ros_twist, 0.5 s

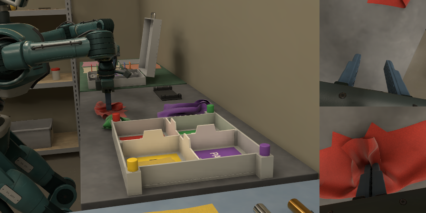R 378 8 17, 0 1 -100, 1 -100 -1, 2. L 398 248 120, -1 0 -100, -100 0 1, 44. Base. Camera 310 -1491 401, 18 95 -25, 98 -19 -4

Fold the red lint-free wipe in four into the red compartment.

right_twist: {linear: {x: 0.000, y: 0.000, z: -0.004}, angular: {x: 0.00, y: 0.00, z: 0.00}}
right_gripper: {position: 0.040}
left_twist: {linear: {x: 0.000, y: 0.000, z: 0.000}, angular: {x: 0.00, y: 0.00, z: 0.00}}
left_gripper: {position: 0.044}
cmd_vel: {linear: {x: 0.000, y: 0.000}, angular: {z: 0.000}}
